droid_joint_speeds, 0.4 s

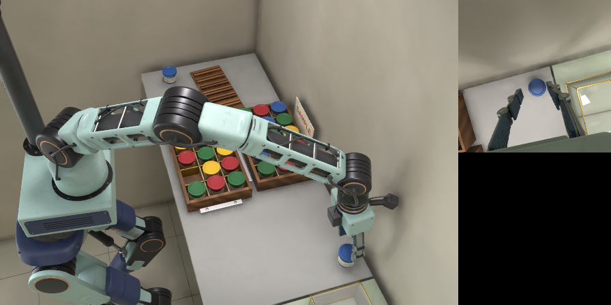R joints 36 54 21 63 -13 58 -25, 650 -269 91, 17 3 -99, 11 -99 -1, 61. Torso joints 315. Base. Camera 255 -836 1130, 12 65 -75, 98 -18 0

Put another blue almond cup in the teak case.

[0.00, 0.04, 0.00, -0.06, 0.00, 0.03, -0.02, 0.56, 0.000, 0.000, 0.000, 0.000]
